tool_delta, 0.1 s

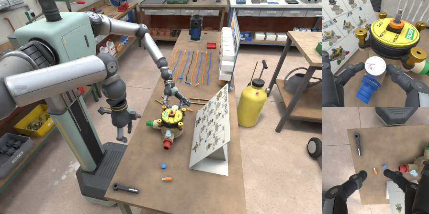R -166 566 489, 1 100 0, 21 0 98, 32, tips 0 -26 145, 23 98 133, 0 24 147, -23 103 129. L 50 742 851, 18 50 -84, -98 1 -20, 42, tips 0 31 144, 23 -92 138, 0 -29 146, -23 -95 136. Base. Camera 857, -3 65 76, 100 5 0

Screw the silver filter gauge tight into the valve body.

R500499501500500500501t500500500i500505495m500500500r500499500 L502502500529501483498t500498500i500489491m500503500r500493494
